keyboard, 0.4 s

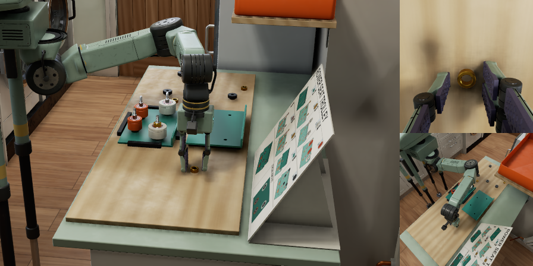R 5 760 1467, 0 100 -1, -99 0 11, 37. Base. Camera 796, 1 42 91, 100 -2 0

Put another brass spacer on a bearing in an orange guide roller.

> f4 x27
